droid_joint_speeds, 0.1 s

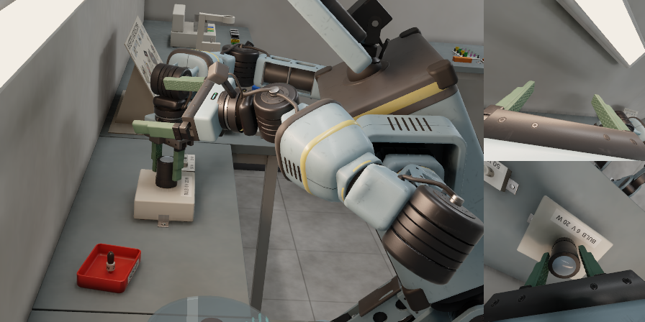R joints 124 19 -87 90 -88 94 -162, 527 -53 88, 0 0 -100, -80 60 0, 54. L joints 26 99 30 139 49 -40 -93, 501 288 355, 94 -31 -13, -24 -90 36, 110. Torso joints 347. Camera 336 1323 698, 2 -92 -38, -99 -6 9

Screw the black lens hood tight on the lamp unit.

[0.00, -0.01, 0.00, -0.01, 0.00, 0.01, -0.06, 0.51, 0.01, -0.01, 0.00, 0.00, 0.01, 0.00, -0.02, 0.00, 0.000]
